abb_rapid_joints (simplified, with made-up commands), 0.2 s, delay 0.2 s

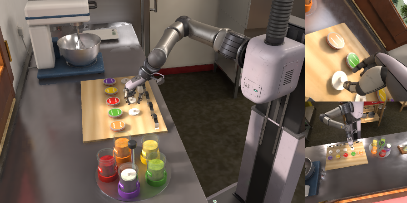R joints 114 86 60 126 -127 -67 68, 453 -298 936, 0 0 -100, 94 -34 0, 14, tips 13 20 105, 13 58 105, 6 36 62, -8 34 55. Torso joints 767. Base. Camera 964 690 1658, -44 -72 -55, -85 52 0
MoveAbsJ [113.9,86.3,59.9,125.9,-126.8,-67.2,68.2], v10, fine, tool0;
g_MoveTo 14.5;
Set_thumb [12.8,20.3,104.8];
Set_index [12.7,58.5,105.1];
Set_middle [5.6,36.2,62.2];
Set_ring [-8.3,33.5,55.0];
Set_torso [767.2];
Set_base [0.0,0.0,0.0];

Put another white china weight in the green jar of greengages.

MoveAbsJ [112.6,85.6,58.8,125.5,-128.5,-65.7,69.8], v30, fine, tool0;
g_MoveTo 14.8;
Set_thumb [12.6,20.4,104.8];
Set_index [12.9,58.3,104.8];
Set_middle [5.5,36.4,61.8];
Set_ring [-8.3,33.8,54.6];
Set_base [0.1,0.0,0.0];
